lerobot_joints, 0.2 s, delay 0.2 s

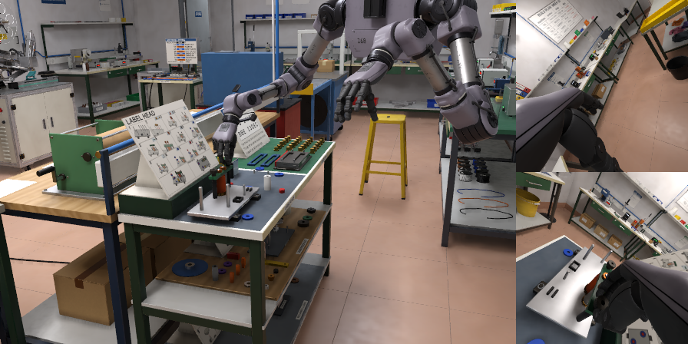R joints -18 45 105 58 -47 -26, 389 -419 936, 2 2 -100, 87 49 2, 19, tips 13 32 123, 22 65 125, 5 68 125, -12 41 58, -27 38 53. L joints 14 27 138 -160 104 -171, 438 231 1195, 13 16 -98, -99 11 -12, 96, tips 15 12 123, 26 -105 124, 5 -106 125, -16 -106 122, -40 -102 103. Torso joints 627. Base. Camera 1345 1000 1424, -58 -76 -30, -79 62 -2
{"right_j1.pos": -18.3, "right_j2.pos": 44.5, "right_j3.pos": 105.3, "right_j4.pos": 58.5, "right_j5.pos": -47.4, "right_j6.pos": -25.9, "right_grip.pos": 20, "right_thumb_x.pos": 13.0, "right_thumb_y.pos": 32.0, "right_thumb_z.pos": 123.3, "right_index_x.pos": 22.1, "right_index_y.pos": 65.0, "right_index_z.pos": 124.7, "right_middle_x.pos": 5.0, "right_middle_y.pos": 67.7, "right_middle_z.pos": 124.6, "right_ring_x.pos": -11.6, "right_ring_y.pos": 40.9, "right_ring_z.pos": 57.7, "right_little_x.pos": -27.3, "right_little_y.pos": 38.3, "right_little_z.pos": 53.1, "left_j1.pos": 13.9, "left_j2.pos": 26.7, "left_j3.pos": 137.6, "left_j4.pos": -160.2, "left_j5.pos": 104.2, "left_j6.pos": -171.4, "left_grip.pos": 100, "left_thumb_x.pos": 15.0, "left_thumb_y.pos": 12.0, "left_thumb_z.pos": 123.1, "left_index_x.pos": 25.9, "left_index_y.pos": -105.4, "left_index_z.pos": 124.4, "left_middle_x.pos": 5.0, "left_middle_y.pos": -106.2, "left_middle_z.pos": 125.3, "left_ring_x.pos": -16.1, "left_ring_y.pos": -106.3, "left_ring_z.pos": 121.7, "left_little_x.pos": -39.7, "left_little_y.pos": -102.0, "left_little_z.pos": 103.2, "t1.pos": 626.9, "forward.pos": 0.0, "left.pos": 0.0, "turn_left.pos": 0.0}

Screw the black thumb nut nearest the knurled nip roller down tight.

{"right_j1.pos": -19.1, "right_j2.pos": 25.4, "right_j3.pos": 108.6, "right_j4.pos": 3.5, "right_j5.pos": -53.5, "right_j6.pos": 33.5, "right_grip.pos": 5, "right_thumb_x.pos": 18.9, "right_thumb_y.pos": 51.7, "right_thumb_z.pos": 116.4, "right_index_x.pos": 21.1, "right_index_y.pos": 55.3, "right_index_z.pos": 121.7, "right_middle_x.pos": 5.0, "right_middle_y.pos": 56.1, "right_middle_z.pos": 120.5, "right_ring_x.pos": -11.5, "right_ring_y.pos": 41.8, "right_ring_z.pos": 55.9, "right_little_x.pos": -27.3, "right_little_y.pos": 39.2, "right_little_z.pos": 51.4, "left_j1.pos": 13.9, "left_j2.pos": 26.4, "left_j3.pos": 137.7, "left_j4.pos": -160.5, "left_j5.pos": 104.2, "left_j6.pos": -171.7, "left_grip.pos": 100, "left_thumb_x.pos": 15.0, "left_thumb_y.pos": 12.0, "left_thumb_z.pos": 123.1, "left_index_x.pos": 25.9, "left_index_y.pos": -105.4, "left_index_z.pos": 124.4, "left_middle_x.pos": 5.0, "left_middle_y.pos": -106.2, "left_middle_z.pos": 125.3, "left_ring_x.pos": -16.1, "left_ring_y.pos": -106.3, "left_ring_z.pos": 121.7, "left_little_x.pos": -39.7, "left_little_y.pos": -102.0, "left_little_z.pos": 103.2, "t1.pos": 626.9, "forward.pos": -0.1, "left.pos": 0.1, "turn_left.pos": 0.0}
